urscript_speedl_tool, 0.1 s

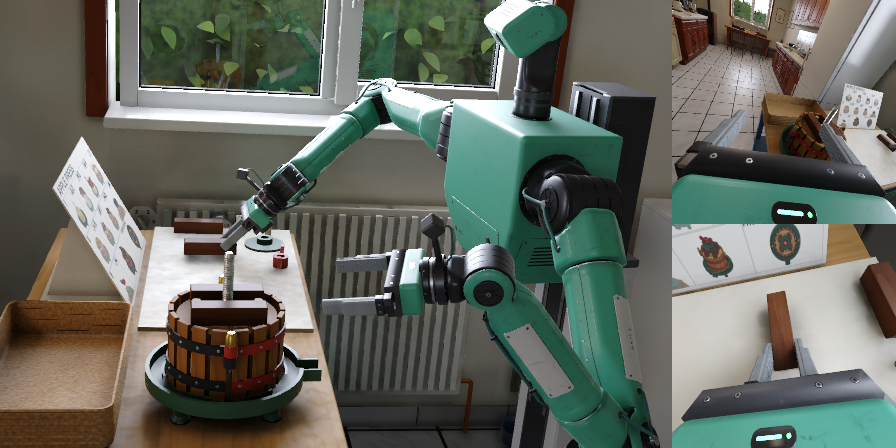R -208 752 2036, -68 73 -11, -15 1 99, 31. L 39 488 1177, -96 20 17, 15 -13 98, 110. Base. Camera 801, 2 32 95, 100 -7 0

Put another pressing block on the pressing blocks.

speedl(in_tool([0.108, -0.132, -0.080, 0.22, 0.03, -0.24]), a=5) # right
rq_move(254) # right
speedl(in_tool([0.000, 0.000, 0.000, 0.00, 0.00, 0.00]), a=5) # left
rq_move(0) # left
set_base([0.000, 0.000, 0.00])
